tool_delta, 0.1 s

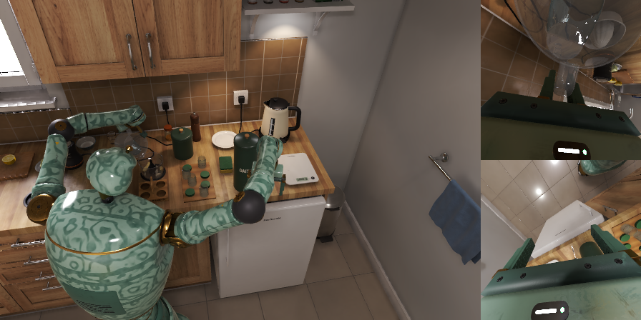R 118 959 904, 0 100 0, -99 0 16, 110. L -535 996 1326, -50 71 50, -69 2 -72, 22. Base. Camera 1215, 2 67 74, 100 -2 0

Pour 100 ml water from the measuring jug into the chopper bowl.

R500500500 L500500497500498500478 B500500500
